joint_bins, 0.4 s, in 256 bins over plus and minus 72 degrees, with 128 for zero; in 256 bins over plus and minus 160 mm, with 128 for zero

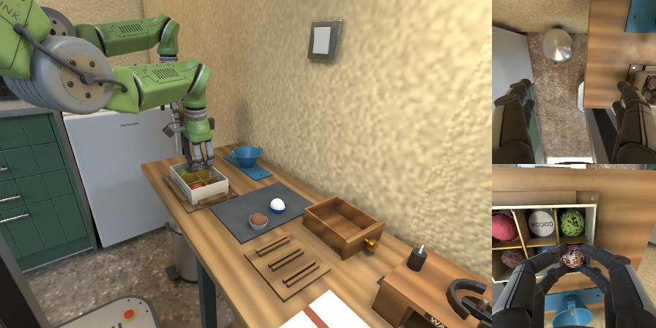R joints -32 -11 43 59 36 -100 -27, 426 45 55, 5 14 -99, 0 99 14, 16, tips 18 -16 146, 18 17 147, -18 16 146, -18 -16 147. L joints 13 -30 77 53 137 124 -145, 445 277 157, 0 -1 -100, 0 -100 1, 126, tips 18 74 147, 18 -74 147, -18 -74 147, -18 74 147. Torso joints 842. Base. Camera 161 -583 388, 51 73 -45, 83 -56 3

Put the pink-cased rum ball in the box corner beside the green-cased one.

128 128 128 128 128 128 128 43 128 127 128 128 129 128 128 129 128 128 127 128 128 128 128 128 128 128 128 255 128 128 128 128 128 128 128 128 128 128 128 128 128 128 128 128
